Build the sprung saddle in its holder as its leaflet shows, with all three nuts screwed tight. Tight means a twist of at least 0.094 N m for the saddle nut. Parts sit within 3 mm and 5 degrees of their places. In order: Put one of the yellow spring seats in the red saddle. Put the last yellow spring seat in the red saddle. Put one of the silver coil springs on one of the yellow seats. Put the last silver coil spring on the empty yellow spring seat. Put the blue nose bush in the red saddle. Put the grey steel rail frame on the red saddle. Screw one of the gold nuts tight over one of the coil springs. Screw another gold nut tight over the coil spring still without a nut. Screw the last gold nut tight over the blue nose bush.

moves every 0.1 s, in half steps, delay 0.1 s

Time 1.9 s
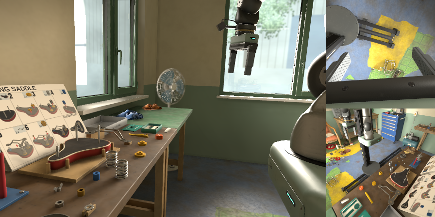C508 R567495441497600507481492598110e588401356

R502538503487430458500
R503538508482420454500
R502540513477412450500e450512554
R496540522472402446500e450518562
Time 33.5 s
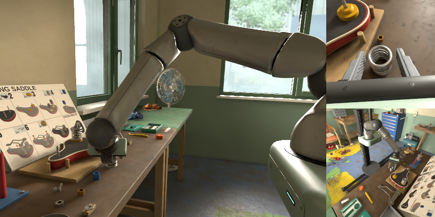C508 R457570426491558581599500511053e514468407

R500500500500500500460
hold
R500496500
R498478501
R496454505
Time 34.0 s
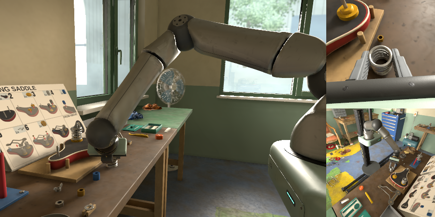C508 R457570426491558581599500511038e514467407

R491432511e523456501
R485418518e528450502
R484412523e530446498
R483410524e529448497
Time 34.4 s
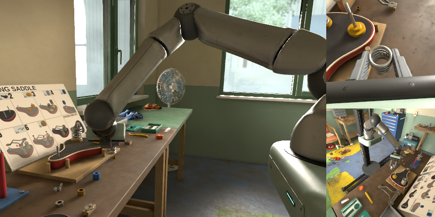C508 R455556429491558581599500511038e518458407

R482410523e528452495
R479416529e525460494
R468442542e512484499
R458472556e497510507
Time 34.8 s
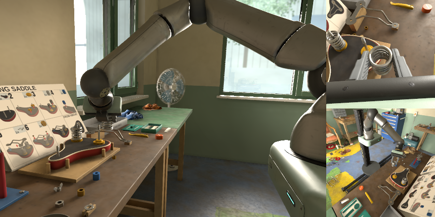C508 R451537434491558581599500511038e525448406

R455498561e488528511
R458508556e484536511
R467512543
R477510530
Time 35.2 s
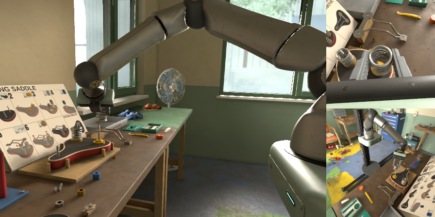C508 R441534447492558581599500511038e523452408

R489506515
hold
R499500498
hold
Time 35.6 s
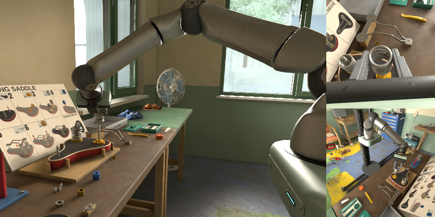C508 R438536451491558581599500511038e521456409

R500502500
R500524500
R500546500
R498558501
R500560500e486540508
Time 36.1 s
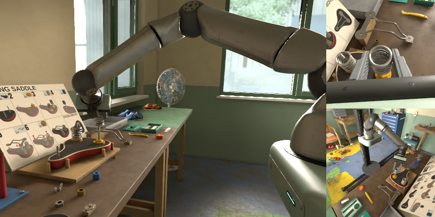C508 R438541451491558581599500511038e520458409

R500550500
R500538500
R502526499
R500518500
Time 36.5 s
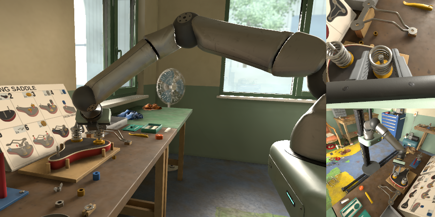C508 R438552451491558581599500511038e517466410

R500514500
R500514500500500500516
R500508500
hold
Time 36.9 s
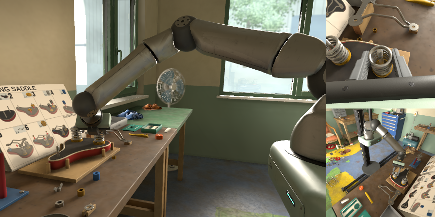C508 R438556451491558581599500511047e516468410

hold
hold
hold
R504484488500496500500
R508470473500492500500
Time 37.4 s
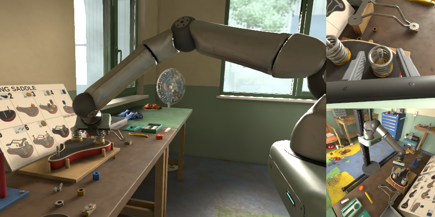C508 R438556451491558581599500511054e516468410

R517470444500486500500e520454498
R523482418500480500479e521452495
R527488406500476500500e516454489
R527494406499476498500e513458484
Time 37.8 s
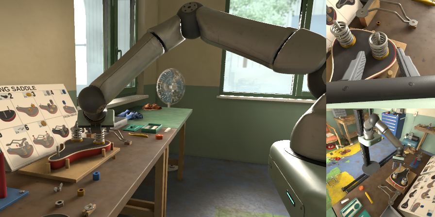C508 R442550436480557579597500524040e519458409

R530508406499478498500e503472483
R528520407500480500500e493488483
R526530408500476500500e489498484
R525534410500472500500e487504485
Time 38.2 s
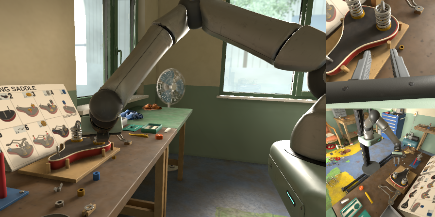C508 R448552416467558575592500540033e520452405

R525532417500474500500e485508486
R522530426499478498500e484512487
R516524443499484498500e485512489
R510516462500490500500e487510492
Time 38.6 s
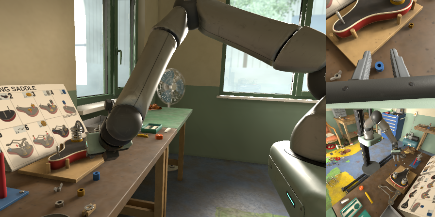C508 R454559398454558567583500556033e517454402

R505508479
hold
hold
hold
R490516514
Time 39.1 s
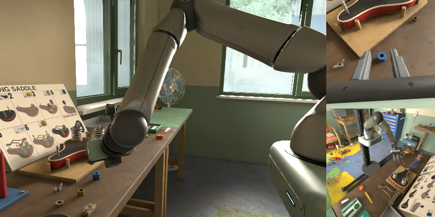C508 R455561395452558566581500559033e515455401

R482534527
R481538528
R486532522
R492530513
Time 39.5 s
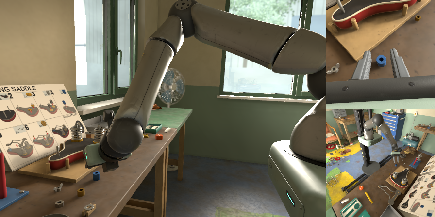C508 R452566399452558566581500559033e514460402

R495528506e494526509
R497526502
R500522500
R500514500
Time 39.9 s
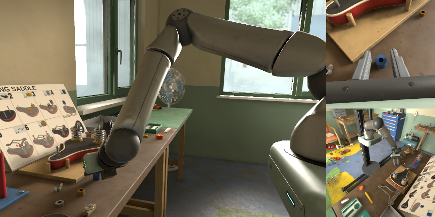C508 R450573401452558566581500559033e512465403

hold
hold
hold
R500500500500498500467
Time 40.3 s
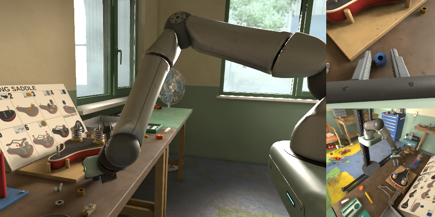C508 R450574401452558566581500559033e511467403

hold
hold
hold
R497486500500502500500
R493462500
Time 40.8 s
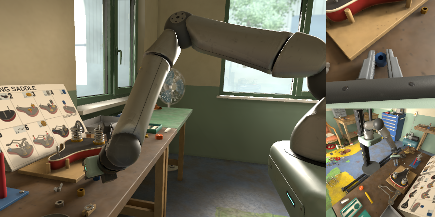C508 R450574401451558566580500560019e512467403

R481438501500506500500e514456492
R463420504499510498500e515452487
R445422505499512498500e506462481
R427434504500514500500e492482474
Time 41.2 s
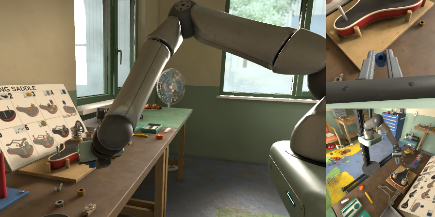C508 R446562401455558568583500556019e514458401

R417454504501514502500e479506473
R417474504500512500500e472524473
R429486503500508500500e471530476
R445494502501506502500e477528482
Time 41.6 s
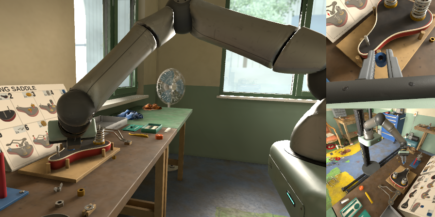C508 R429551402462558572588500547019e510458396

R467498501
hold
R498500501500500500500
hold
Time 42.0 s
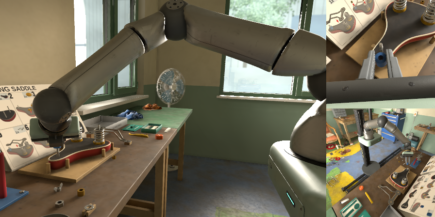C508 R421551402464558573590500545019e507463393

hold
R490500521
R479500544
R477502548
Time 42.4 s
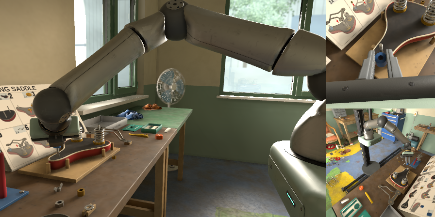C508 R420551404464558573590500544019e507463393

R484502536
R489504522
R494506512
R498508504
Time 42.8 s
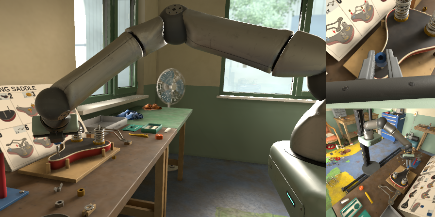C508 R416551412464558573590500544019e507465395

R500510500
R500510500
R500510500
hold
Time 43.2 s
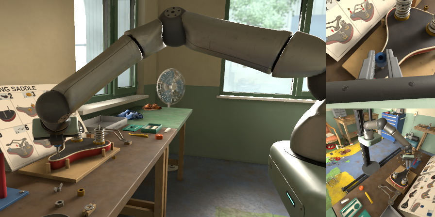C508 R416553413464558573590500545019e506467395

hold
hold
R500518500e496516505
R500536500e493528505
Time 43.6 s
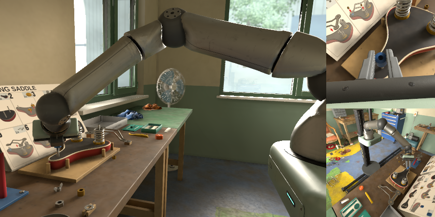C508 R416554413464558573590500545019e506467395

R498536501
R499524498
R500514500
R501512502500500500514
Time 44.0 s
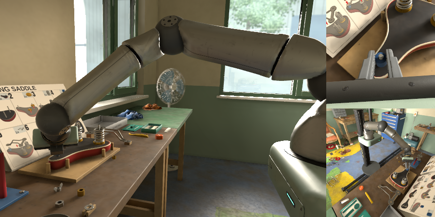C508 R416561413464558573590500544019e505472395

hold
R500502500
hold
hold
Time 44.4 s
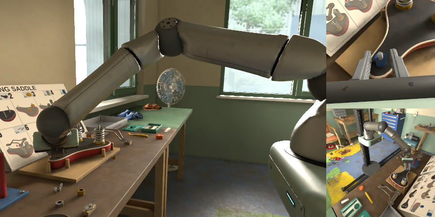C508 R416562413464558573590500544033e504473395

hold
R503480508500498500500
R507460520500494500500
R514450544501484502500e540450540
R517448566501476502530e559444556
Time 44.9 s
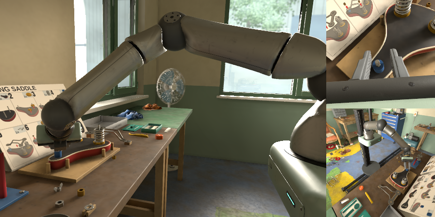C508 R417556416461558572588500548033e506469396

R521446578501472502500e569440557
R522446577501470502500e573442552
R522452577501470502500e573450549
R524458580501472502500e572462547
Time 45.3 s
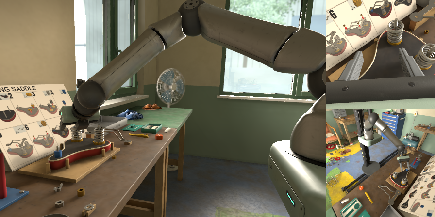C508 R421545433446556563576500565063e520457408

R527474584501474502500e566478546
R526490587501476502500e562494547
R526506589498478501500e557512550
R529516590500478503500e558528555
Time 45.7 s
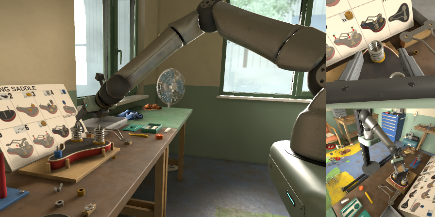C508 R427540451434555551562500579063e535451418

R528522585501474502500e563544563
R528526585501470502500e575566572
R527526588501468502500e579584572
R529526587502468503500e569582557
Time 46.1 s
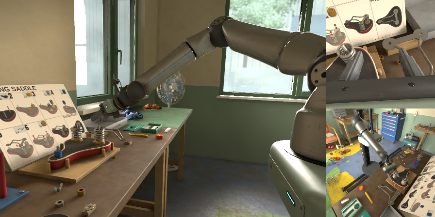C508 R433546470425555537545500590063e548461432

R526522579501472504500e545566537
R523522567500476503500e522552521
R517518552501482502500e504534509
R512512538501488502500e497520502
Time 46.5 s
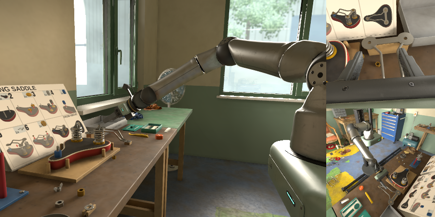C508 R438551487418553522526500597063e558475440

R507504520
hold
hold
R483518504
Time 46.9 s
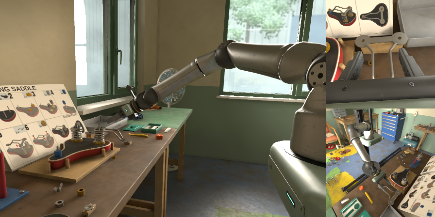C508 R440552490417553519522500598063e558478441

R469534507
R465540505500502500500e453532489
R475532506e462528490
R483528504e475524493
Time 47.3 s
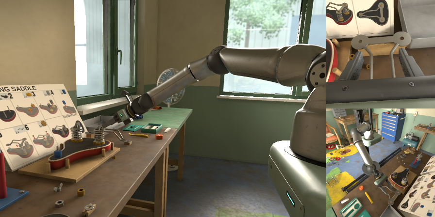C508 R434558492417553519523500597063e551483439

R492528503
R497524500
R500524500
R501514502
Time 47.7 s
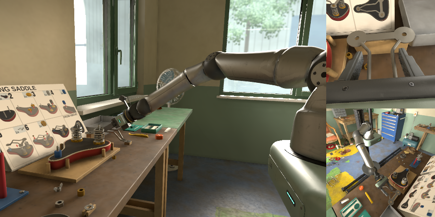C508 R432564492417553519523500597063e547488439

hold
hold
hold
R500500500500500500460
R500500500500500500460
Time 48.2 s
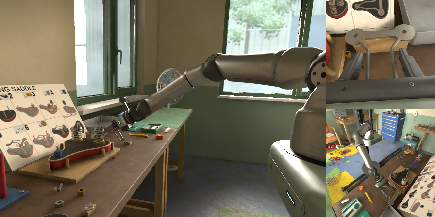C508 R432565492417553519523500597063e547490439

R500500500500500500460
R500500500500500500490
R500498500500502500490
R499482498500504500490
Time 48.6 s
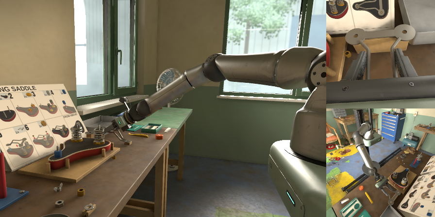C508 R432565492417553520523500597050e548490439

R499462496500508500500
R496452488500520500500
R492452479500530500500
R492450474500534500500
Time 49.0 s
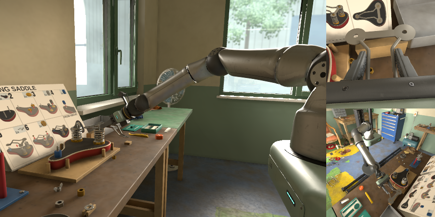C508 R432558490420553529534500594050e550484439

R494450475500536500500e514486502
R497450475500536500500e498480497
R494452475500536500500e483476490
R494456475500536500500
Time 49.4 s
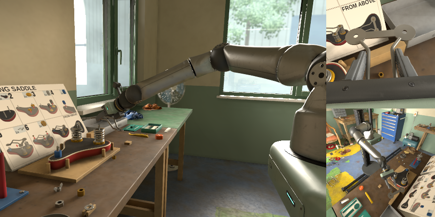C508 R431547485431553549558500581050e553480440

R494460475500536500500
R497464478501536502500
R497468478500536500500
R493468466502536499500e451488471
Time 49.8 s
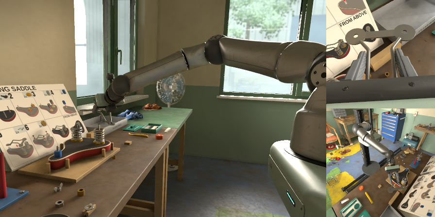C508 R430539479447553566578501562050e546475436

R489466449502536499500e444490466
R487484436500536500500e435498460
R485504433500534500500e430510456
R486514441500536500500e431522453
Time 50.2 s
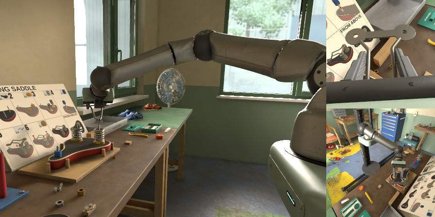C508 R428533468467553578592500539050e535472428

R492512454500536500500e432524452
R495512457500536500500e436526450
R494512453500536500500e436534447
R492512450502536499500
